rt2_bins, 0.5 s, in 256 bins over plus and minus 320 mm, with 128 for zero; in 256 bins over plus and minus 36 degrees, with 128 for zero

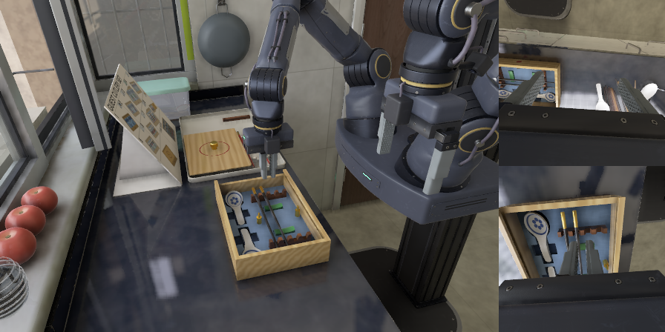R 446 44 100, 0 0 -100, -100 0 0, 11. L 311 348 276, 0 0 -100, 0 100 0, 110. Base. Camera 639 733 557, -18 -84 -52, -97 23 -4

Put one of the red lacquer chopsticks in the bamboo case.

0 120 76 129 129 127 128 223 128 128 128 128 128 128 0 128 128 128
